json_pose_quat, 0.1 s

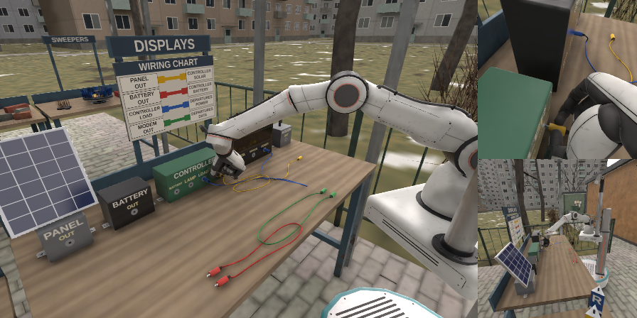R 627 550 30, 30 34 -89, 41 -89 -21, 0, tips 25 51 154, 26 80 157, 9 64 89, -14 61 80, -31 59 72. Base. Camera -317 756 594, 85 -27 -44, -30 -95 -1
{"arm": {"position": [0.627, 0.550, 0.030], "rotation": [0.145, -0.955, -0.185, -0.183], "gripper": 0.000, "thumb": [0.025, 0.051, 0.154], "index": [0.026, 0.080, 0.157], "middle": [0.009, 0.064, 0.089], "ring": [-0.014, 0.061, 0.080], "little": [-0.031, 0.059, 0.072]}, "base": [0.000, 0.000, 0.000]}

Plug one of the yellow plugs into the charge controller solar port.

{"arm": {"position": [0.629, 0.551, 0.031], "thumb": [0.028, 0.072, 0.144], "index": [0.030, 0.060, 0.145], "middle": [0.009, 0.063, 0.090], "ring": [-0.015, 0.060, 0.080], "little": [-0.031, 0.059, 0.073]}}
